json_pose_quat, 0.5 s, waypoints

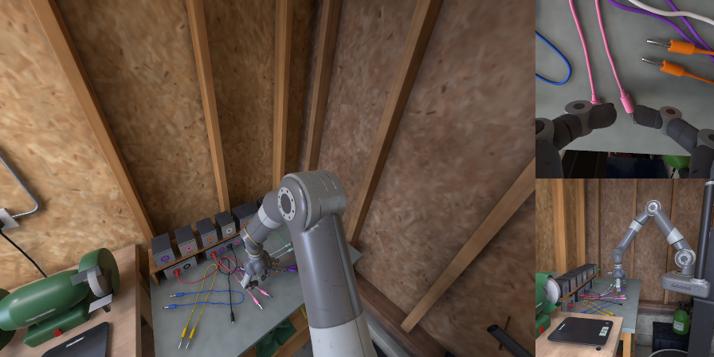R 491 132 60, -5 -6 -100, 50 -87 2, 16, tips 0 -21 158, 30 122 159, 0 19 160, -30 123 159. Base. Camera 30 147 847, 86 -9 -49, -11 -99 0
{"arm": {"position": [0.491, 0.132, 0.060], "rotation": [0.021, 0.965, 0.257, -0.033], "gripper": 0.016, "thumb": [0.000, -0.021, 0.158], "index": [0.030, 0.122, 0.159], "middle": [0.000, 0.019, 0.160], "ring": [-0.030, 0.123, 0.159]}, "base": [0.000, 0.000, 0.000]}

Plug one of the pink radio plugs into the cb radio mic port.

{"arm": {"position": [0.486, 0.130, 0.015], "rotation": [0.018, 0.969, 0.246, -0.029], "gripper": 0.017, "thumb": [0.000, -0.020, 0.158], "index": [0.030, 0.126, 0.156], "ring": [-0.030, 0.125, 0.157]}}
